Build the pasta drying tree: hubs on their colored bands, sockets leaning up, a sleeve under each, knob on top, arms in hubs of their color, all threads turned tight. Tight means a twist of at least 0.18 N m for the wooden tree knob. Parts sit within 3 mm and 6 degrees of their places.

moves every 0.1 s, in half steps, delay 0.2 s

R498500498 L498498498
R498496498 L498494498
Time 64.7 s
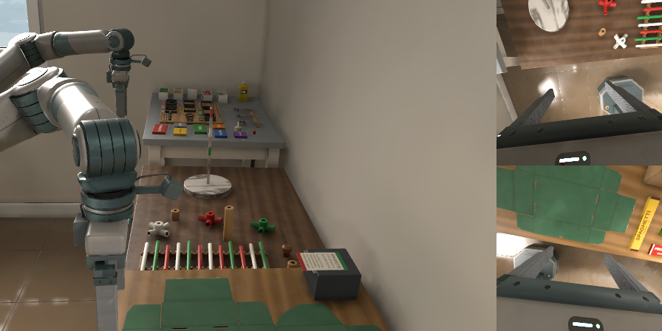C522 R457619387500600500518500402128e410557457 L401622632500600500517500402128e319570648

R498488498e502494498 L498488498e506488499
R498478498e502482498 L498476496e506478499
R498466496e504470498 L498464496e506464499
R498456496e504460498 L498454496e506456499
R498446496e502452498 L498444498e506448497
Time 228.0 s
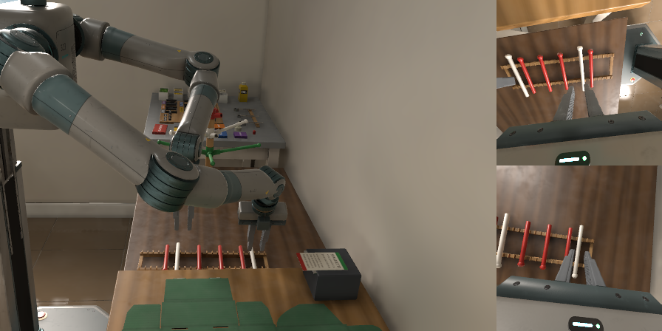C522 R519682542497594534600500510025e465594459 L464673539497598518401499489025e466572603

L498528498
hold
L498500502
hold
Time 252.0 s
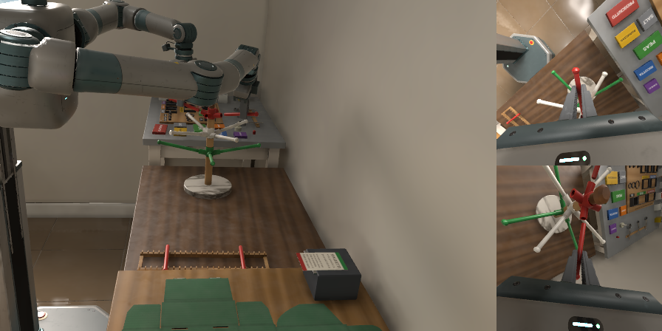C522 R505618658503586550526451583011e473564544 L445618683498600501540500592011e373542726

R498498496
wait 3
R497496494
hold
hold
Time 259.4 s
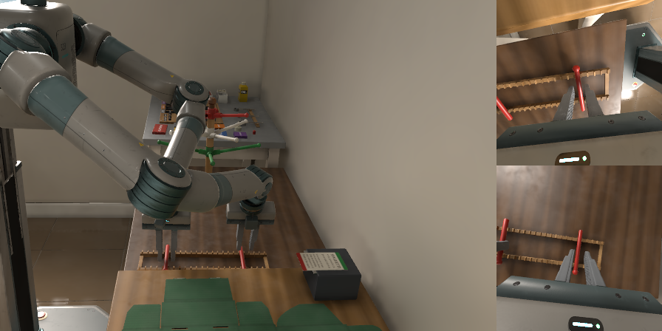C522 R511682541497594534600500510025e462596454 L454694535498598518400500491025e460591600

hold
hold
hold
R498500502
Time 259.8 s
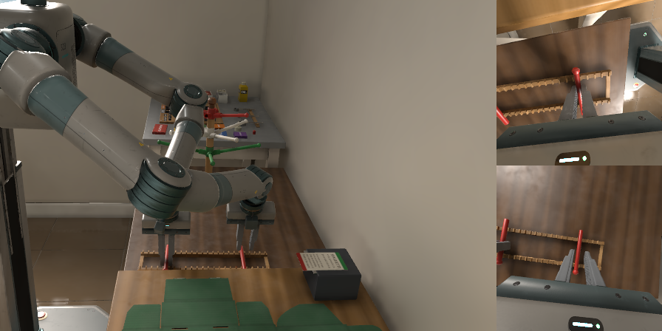C522 R511682541497594534600500510025e462596454 L454696535498598518400500491011e459592599

R496514500
R494534499 L498496502
R494552499 L498480502
R494558499 L498460504
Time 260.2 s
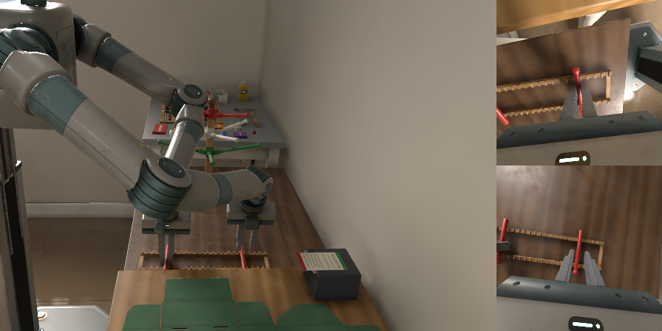C522 R510684541497594534600500510025e461597455 L454696535498598518400500491011e459592599

R496550500 L503434512e522454517
R496536500 L509418525500498500500e526444533
R498518500 L520414548500494500500e529438555
R498506502500500500475 L529420571500490500500e526442579
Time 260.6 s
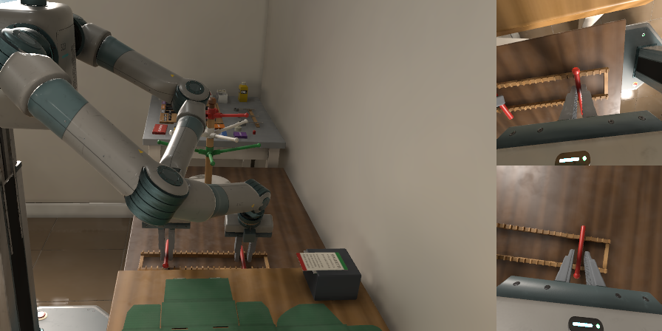C522 R510694541497594534600500510025e460602458 L455688536499598517400500491011e463585603

L540422594498478500500e522444602
L547420607498466500500e517442621
L550416613496454500500e508442632
R498494500 L550416615496444500500e498442633
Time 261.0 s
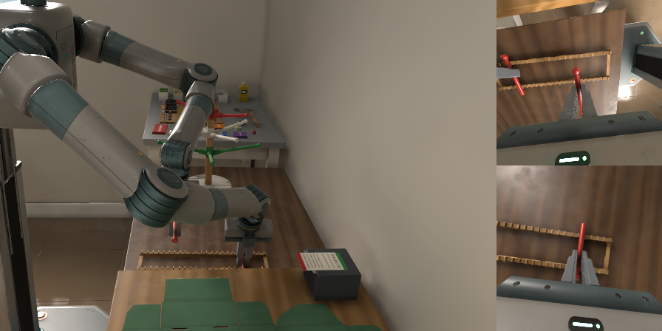C522 R510696541496594534600500510011e460602458 L461673549497599516402500481011e467574621

R498478500 L550416615498438498500
R496456502 L552416615498436498500
R491432511 L550414615498436498500
R485416524 L550414617498436496500
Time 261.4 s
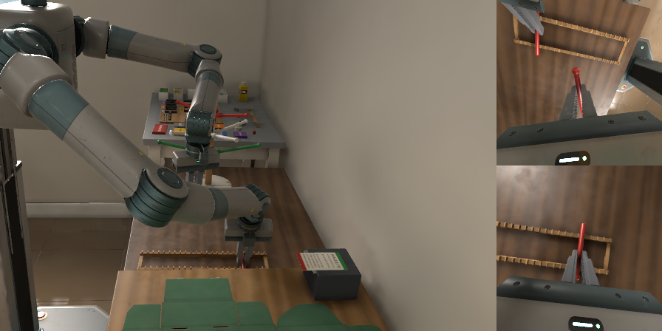C522 R510694541497594534600500510011e460601457 L471658570493599512415500448011e466563646

R474410548498502502500 L550416617498438496500
R460414569497506506500e532466528 L554416616498438496500e454448602
R447414591493512511500 L554416616498436496500e453448594
R438412604492516517500e527478541 L554414614498436496500e452450584
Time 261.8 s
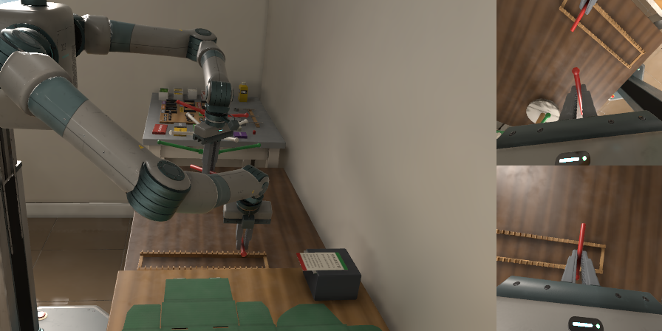C522 R507679547497594534600501508011e463595456 L481643591491599506442500418011e458553668

R435410609490518519500e544476583 L552416615500436496500e451456574
R435408611490520521500e546472593 L552416615500436496500e452458566
R435408613490520521500e544466599 L554414614502436496500
R433408611492520521500 L554416616502436496500
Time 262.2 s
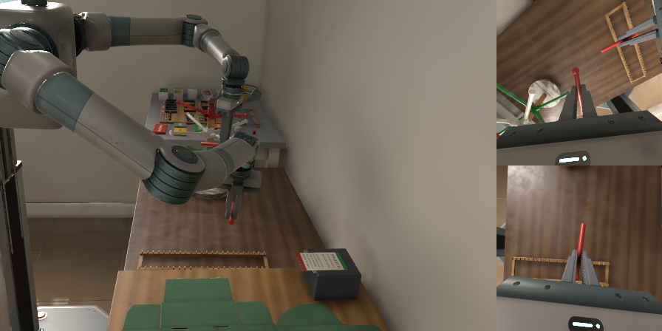C522 R496663565491595530599510498011e471590469 L491627613492600501480500402011e448544683

R433408611495522523500 L550418617501438494500
R433406611497522523500 L545422621501438494500
R433406611497522523500 L536430629503436496500e456472540
R433406613499522522500 L525440636503436496500e454476540
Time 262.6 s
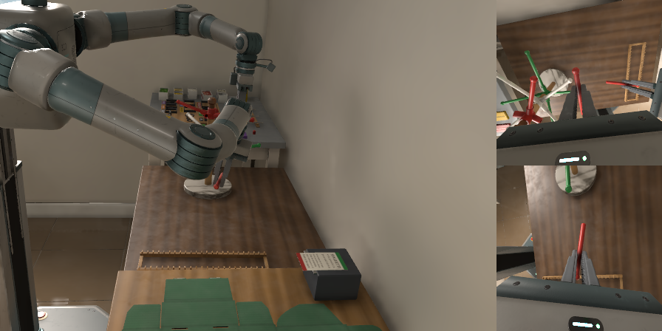C522 R485647586482594527596524483011e477584488 L502612634495600498520499402011e440538693

R435406613499524522500 L507456642503436496500e449486544
R435406611501524522500 L493470646503436496500e443492547
R435406611501524522500 L475486646505436495500
R437408608502522520500 L463500645506438497500
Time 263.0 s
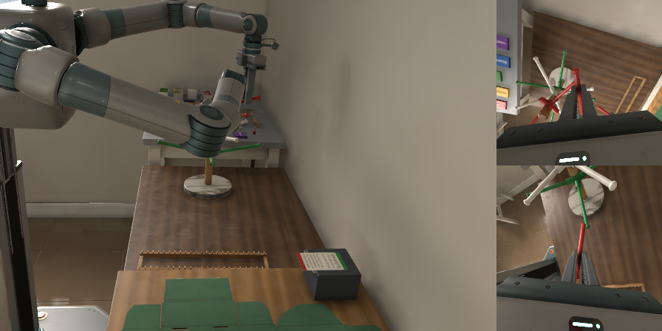C522 R473630607472592529588536469011e479578507 L506603660498600498558500419011e429534702

R444420601502518518500 L450514639506444497500
R454440590503514512500 L445524632504452498500e431516545
R471476580503508508500e485486574 L445530613504464500500
R486508570502506504500 L449532591502476500500
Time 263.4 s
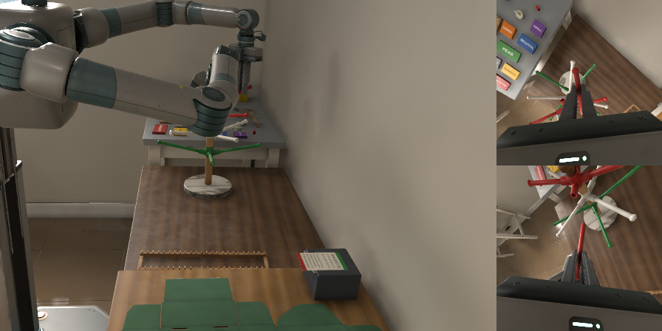C522 R462614628465588533578547459011e478573524 L500603687500600500584500446011e415536712

R501528554 L456544552502488500500
R506532534 L462556517502494500500
R506522515 L471554491
L481540480
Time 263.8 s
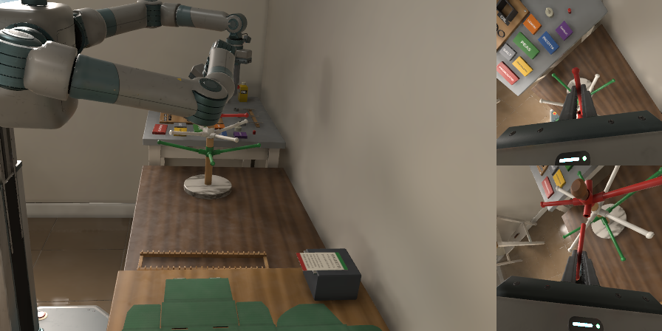C522 R460616640464586535575549456011e475573533 L491611702501600501591500459011e405540717

L488522483
L495508491
hold
hold
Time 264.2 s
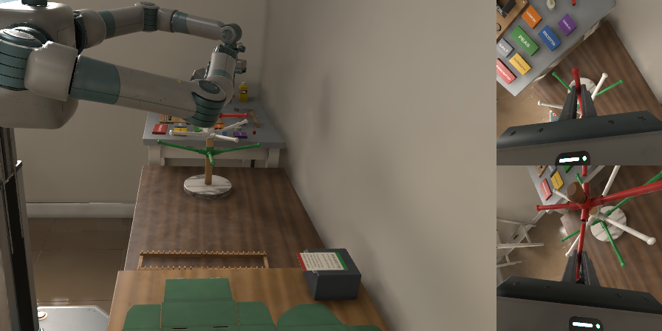C522 R461618642464586536575549456011e475574534 L488618700500600502592500460011e404542718

hold
L498496496
hold
L497496494
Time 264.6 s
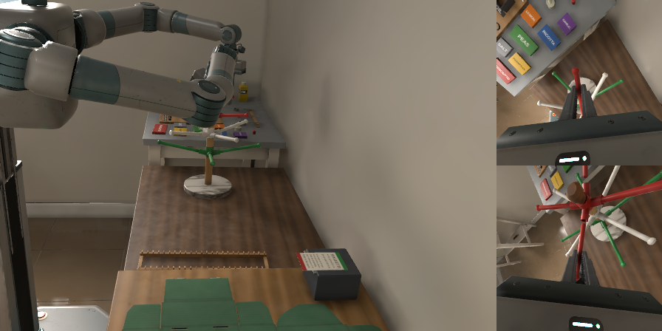C522 R461618642464586535575549456011e475574534 L488618700500600502591500460011e404542718

R497498494 L497496492
R497498492 L497496492
hold
hold
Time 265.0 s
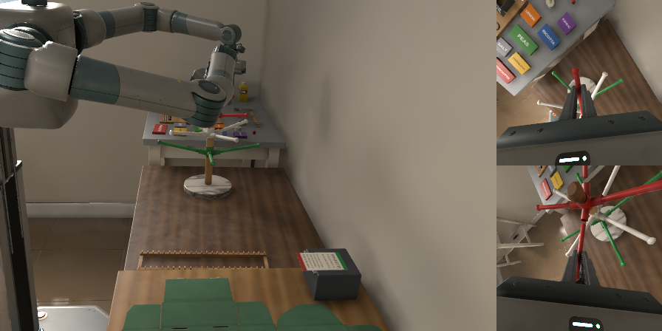C522 R461618641464586535575549456011e475574534 L488618700501600502591500460011e404542718

L498496496
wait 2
R500498500 L497498494
R500498502500498500500 L495498491
R501500506 L492500487
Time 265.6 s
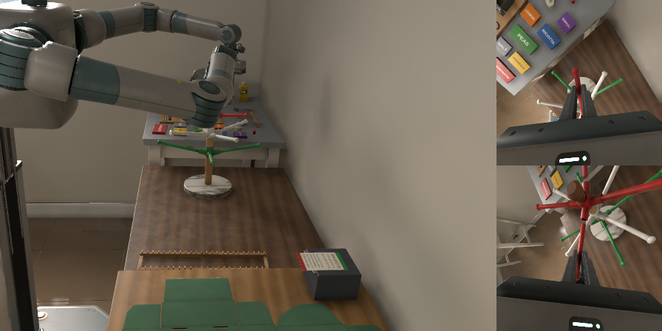C522 R461618641464586535575549456011e475574534 L488618699501600502591500460011e404542718

R501500508 L492500487
R503500510 L492500485
R503500512 L492500483
R506502515 L489500479
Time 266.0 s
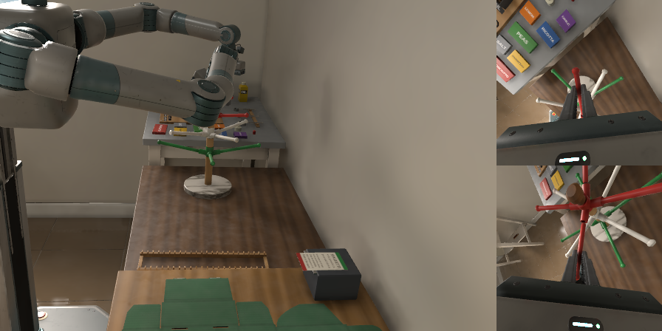C522 R462618643464586535576549457011e474574536 L487619697501600502591500460011e404542718

R507502521 L487502473
R509506527 L484504468
R512506531 L482504464
R511506527 L484504468
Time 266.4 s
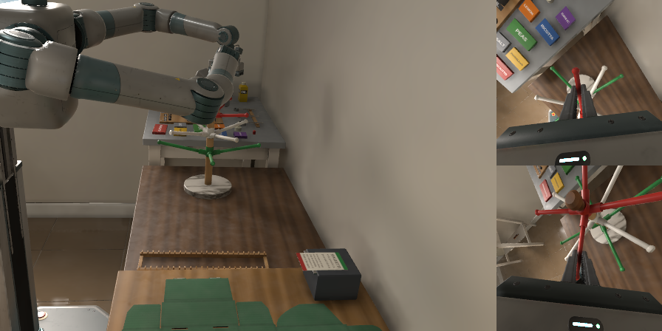C522 R463619646463586535576549457011e473573540 L485619694501600503592500460011e403543718

R506504519 L487502473
R503502510
hold
hold
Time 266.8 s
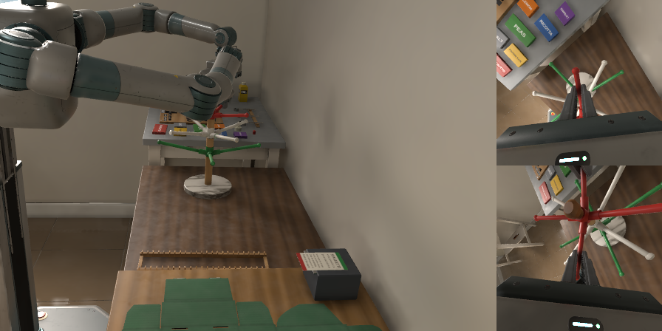C522 R464619649463587534576549457011e471573544 L484620691502600504592500460011e403543718

R508486499504502498517 L495484491496500502517
R512468486 L498464498
R514440462 L506432519
R511416440e529464444 L515414540e507470493
R502406415e536460427 L523406558
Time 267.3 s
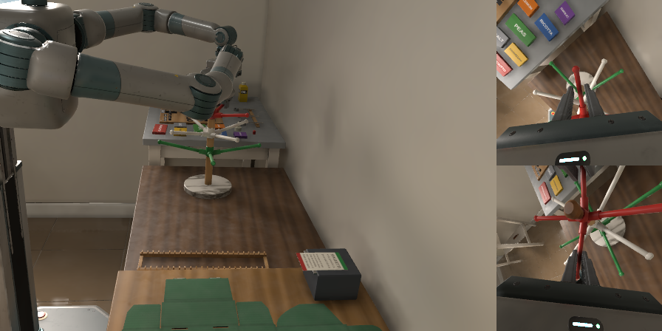C522 R466618648463587534576549457014e473571541 L484617692501600503592500460028e403542718

R493416410e531464426 L528412569
R493434424e521478443 L526432565
R492456447e513484460 L518454548
R494476470 L509476527500500500500
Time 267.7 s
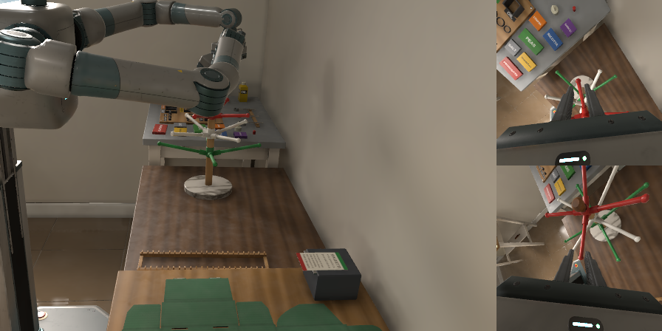C522 R466601634465587536576549457028e479564527 L489600702501600502592500460028e404536717

hold
hold
hold
hold
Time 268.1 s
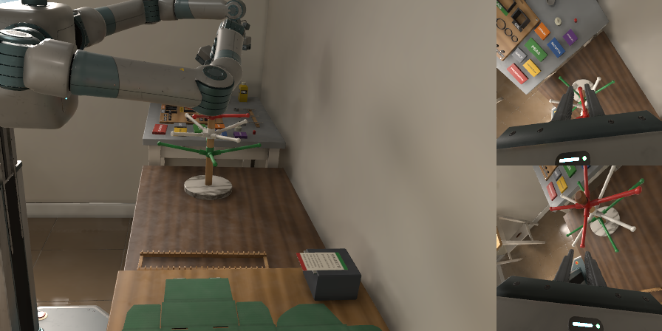C522 R466597629464586535576549457028e480563524 L491596708501600501592500460028e405535716

hold
hold
R498500498 L498498498
hold
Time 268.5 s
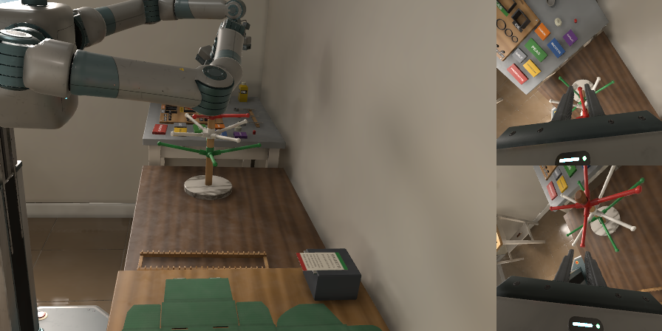C522 R466597629464586535576549457028e480563524 L491596708501600502592500460028e405535716

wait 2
R498474498500500500540 L498474496500500500540
R496454498500500500540 L498454496500500500540
R496456498500500500540 L498456496500500500540
R496476497500500500529 L498476498500500500524
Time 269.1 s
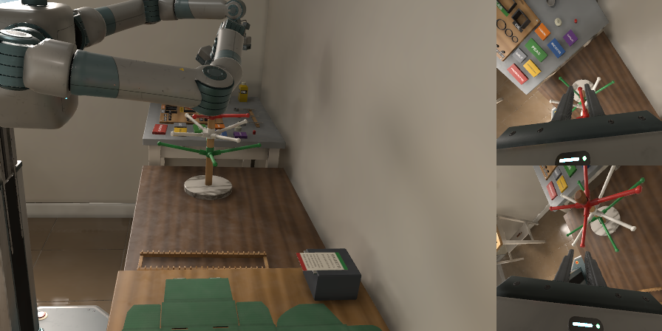C522 R466595629464586535576549457045e480561525 L491594708501600501592500460051e406534716

R498492496 L498492498
hold
hold
hold
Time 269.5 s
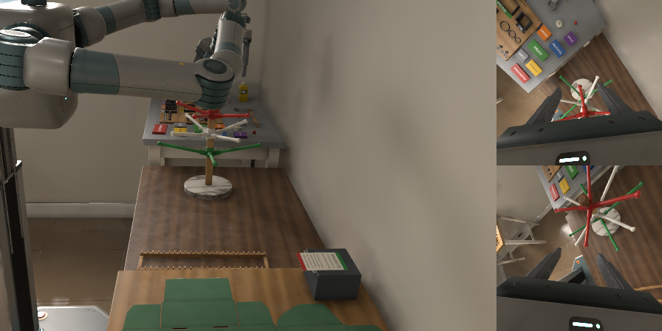C522 R466591629464586535576549457090e480559525 L491590708501600501592500460090e406533716

hold
hold
hold
hold
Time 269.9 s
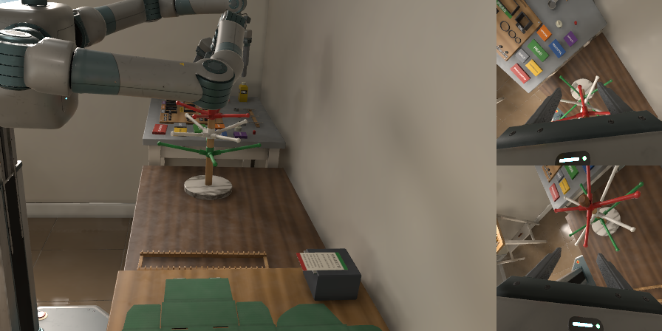C522 R466591629464586535576549457090e480559525 L491590708501600501592500460090e406533716

hold
hold
hold
hold
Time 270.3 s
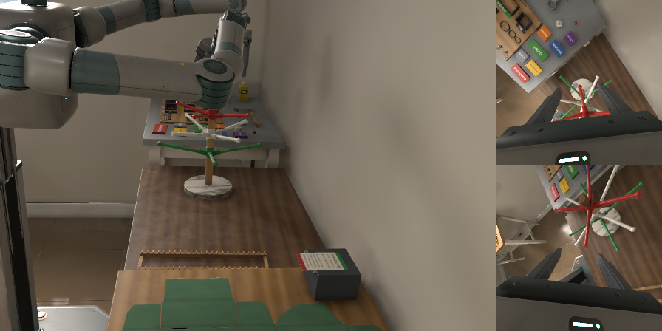C522 R466591629464586535576549457090e480559525 L491590708501600501592500460090e406533716

done
